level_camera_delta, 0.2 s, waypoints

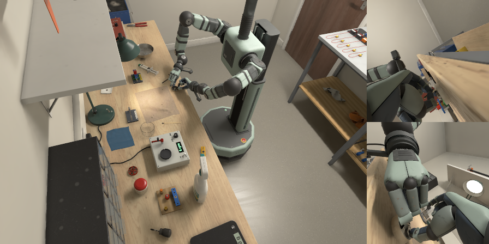R -51 1067 1144, -34 70 -63, -17 -70 -69, 40, tips 15 4 104, 13 76 106, 5 37 63, -8 34 56. L -18 1089 1154, -92 38 3, -3 0 -100, 0, tips 14 -32 90, 16 -44 92, 5 -37 55, -9 -35 48. Base. Camera 1115, 2 79 62, 100 -2 0

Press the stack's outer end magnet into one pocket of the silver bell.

R500501500500500500502t501497500i499500499m500500501r500500500 L499500500500500500501t500496498i500505497m500500500r500500500 B500500500
